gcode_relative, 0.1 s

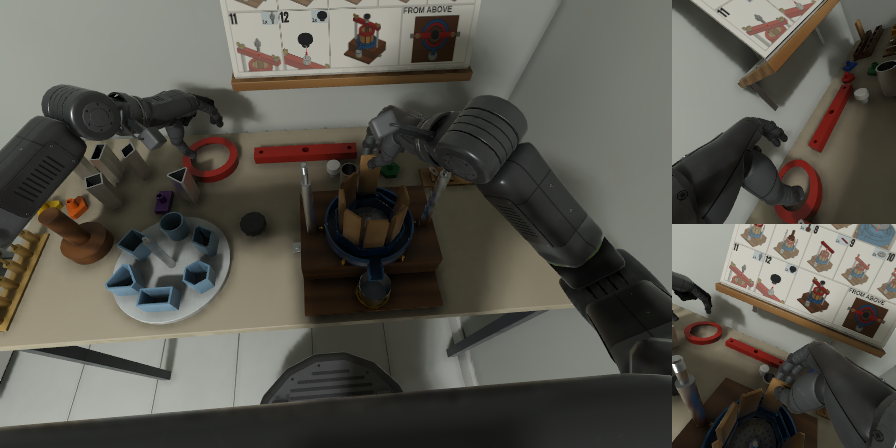R 446 -96 217, 14 35 -93, 99 0 15, 4, tips 14 38 124, 23 58 125, 6 57 125, -10 43 56, -22 42 51. L 588 229 150, 21 -15 -97, -79 56 -25, 70, tips 15 -4 124, 23 -89 125, 6 -89 125, -10 -41 65, -22 -39 59. Base. Head -4 57. Camera 75 -5 625, 51 -4 -86, -8 -100 0

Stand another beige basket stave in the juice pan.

T1 G91 G1 X0.0 Y-0.2 Z-2.0 A0.0 B0.0 C0.0 S0.0
T2 G91 G1 X0.0 Y0.0 Z0.0 A0.0 B0.0 C0.0 S69.8
